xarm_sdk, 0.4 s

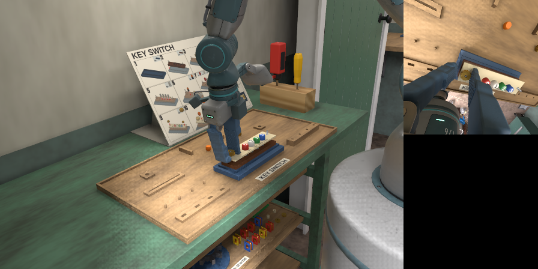R 429 131 68, 8 -16 -98, 47 -86 18, 29. Camera -243 485 442, 85 -35 -40, -41 -91 -6
arm.set_servo_cartesian([428.5, 130.5, 68.4, 169.8, 0.3, 28.7])
arm.set_gripper_position(275)

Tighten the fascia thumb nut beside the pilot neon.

arm.set_servo_cartesian([427.7, 130.5, 68.1, 169.7, -0.1, 28.2])
arm.set_gripper_position(77)
